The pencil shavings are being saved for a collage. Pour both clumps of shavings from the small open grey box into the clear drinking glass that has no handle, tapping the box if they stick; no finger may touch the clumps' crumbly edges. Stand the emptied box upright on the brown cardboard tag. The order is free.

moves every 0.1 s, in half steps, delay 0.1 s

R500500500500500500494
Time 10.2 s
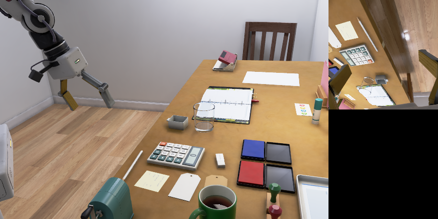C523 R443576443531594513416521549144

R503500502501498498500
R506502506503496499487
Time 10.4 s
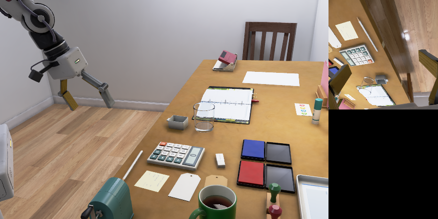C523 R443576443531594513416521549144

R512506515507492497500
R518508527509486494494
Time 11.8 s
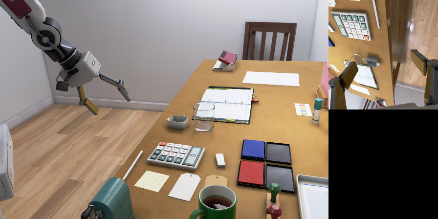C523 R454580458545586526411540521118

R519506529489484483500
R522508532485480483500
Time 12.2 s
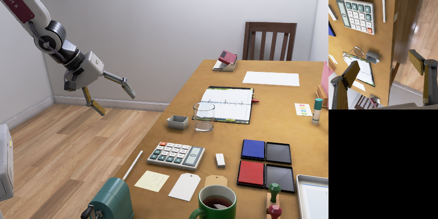C523 R457582463550583526413549509111

R527508539476478479500
R528510540471476478500
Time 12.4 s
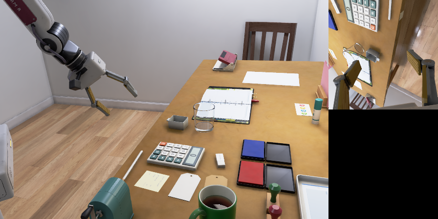C523 R460582466553581524416555501105

R530510542468476479493
R531512544463476480500
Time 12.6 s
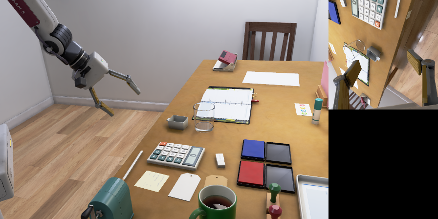C523 R462583469557580521420559491101

R532512545462476482500
R531514547458476484494
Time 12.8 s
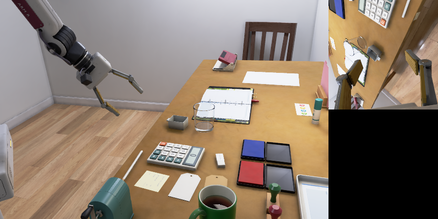C523 R465584473560578516424562479098

R533514548457478486500
R536516550455478489500
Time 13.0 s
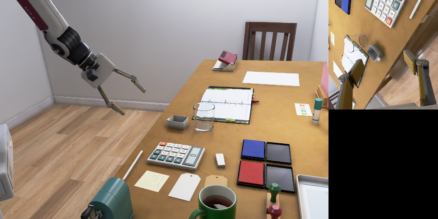C523 R468585477562577511429562467092

R538516552452478492493
R540520555452478497500
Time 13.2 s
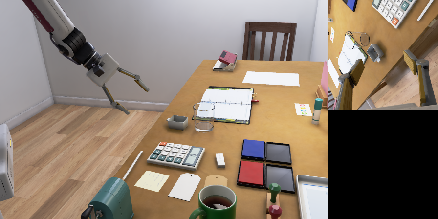C523 R471587481564576505433559454088

R541522558452478499494
R546526562453478502500
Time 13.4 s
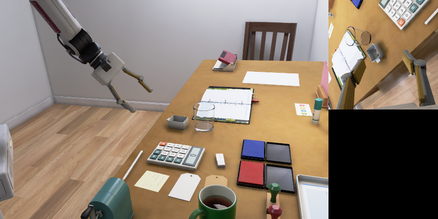C523 R474588486565576498437552443081

R549530564454478508500
R553536564455476511494
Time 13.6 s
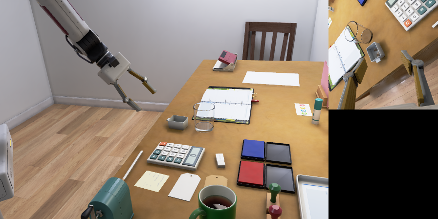C523 R478590491564576492440543432079

R562546563454472515500
R565556558455470518500
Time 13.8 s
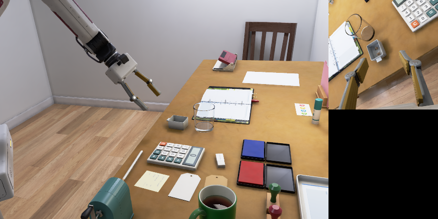C523 R483593496562577485443531424073

R563560542459472518500
R554556527465476517500
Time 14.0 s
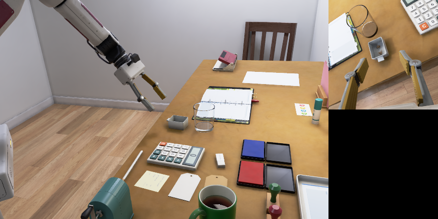C523 R488598501559578480449518416073

R541544510474484514500
R528532502483488511500
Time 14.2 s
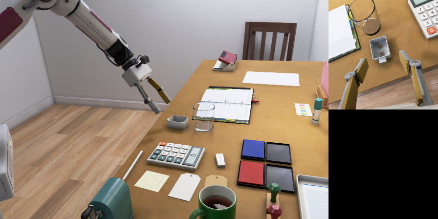C523 R492602502557579477452509412073

hold
R506508499
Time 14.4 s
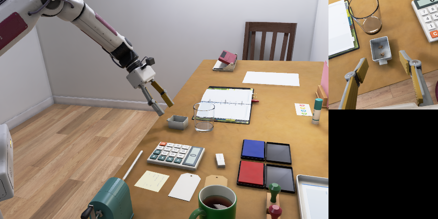C523 R495605503555579474456501410073

hold
hold
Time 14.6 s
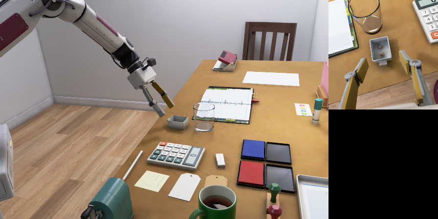C523 R495606503555580474457500410073

hold
R507508497
R515516496
R529534493
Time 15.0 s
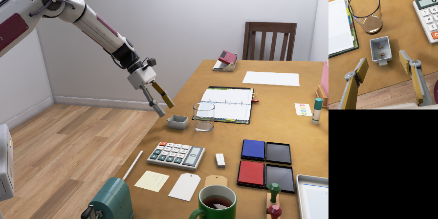C523 R495606503555579474457500410073

R539546492
R541552489
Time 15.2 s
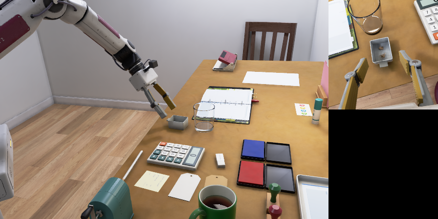C523 R497608502555579474457500410073

R538546489
R528536490
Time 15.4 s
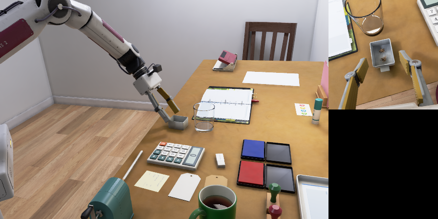C523 R501613501554580474457500410073

R518526491
R511514495
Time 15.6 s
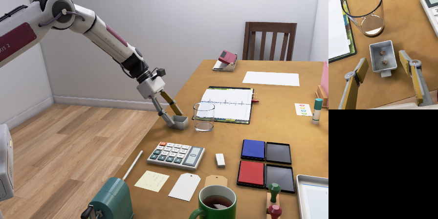C523 R503615501555580474457500410073

hold
hold
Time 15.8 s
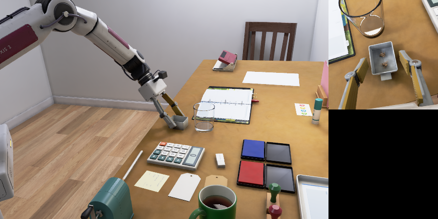C523 R504618500555580474457500410073

R500500500500500500476
hold
hold
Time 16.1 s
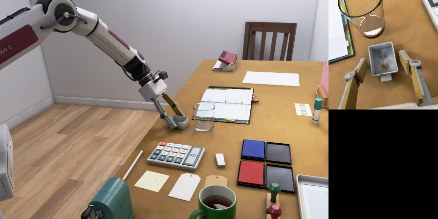C523 R505618500555579474457500410073

hold
hold
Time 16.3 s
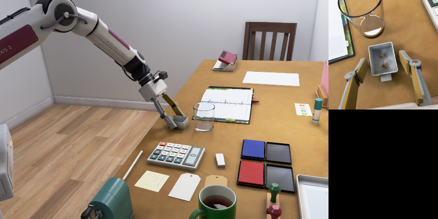C523 R505618500555579474457500410071

hold
hold
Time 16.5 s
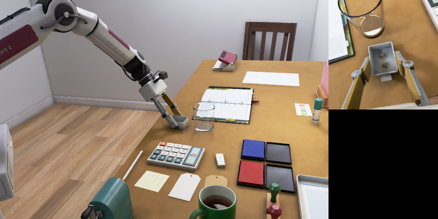C523 R505618500555579474457500410052

R500500500500500500496
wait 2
R500494500
R500484500
R500466500
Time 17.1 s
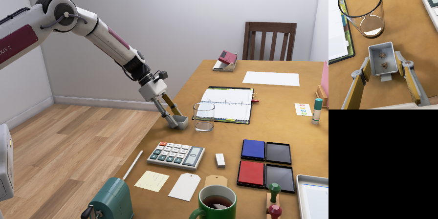C523 R505617500555579474457500410052

R502448501
R504428501
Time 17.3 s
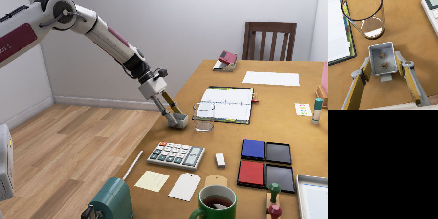C523 R505615500555580474457500410052

R507414500500502500500
R510406499506508494500
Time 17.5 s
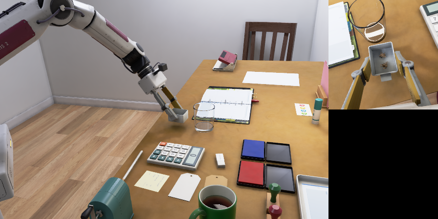C523 R505608500555579474457500410052

R514404497515518488500
R519410496529538478500
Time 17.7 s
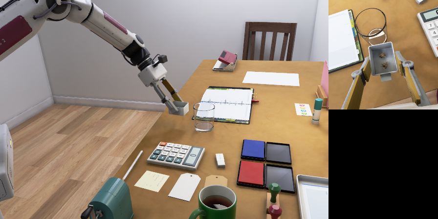C523 R506603500555579474456501410052

R524420497542556470500
R528432497550568464500
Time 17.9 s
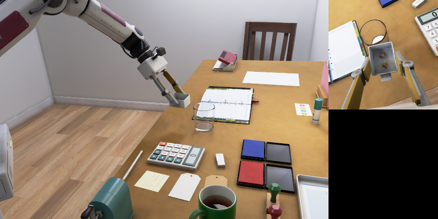C523 R507593499557578475446513417052

R533440498554572462500
R538450497558570459500
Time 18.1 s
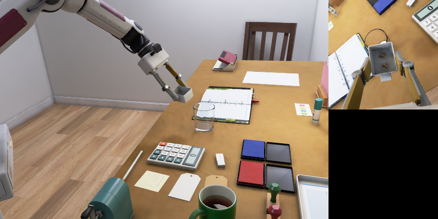C523 R510587499560575474433531432052

R545458494561568459500
R550470493564568458500
